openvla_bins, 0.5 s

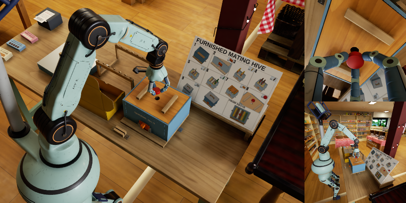R 21 -54 1433, 2 67 75, 56 -63 54, 30, tips 0 -23 146, 20 12 147, -19 11 146. Base. Camera 1284, 0 -63 -78

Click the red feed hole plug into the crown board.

128 135 132 127 129 131 28 128 128 128 128 128 128 128 128 128 128 128 128
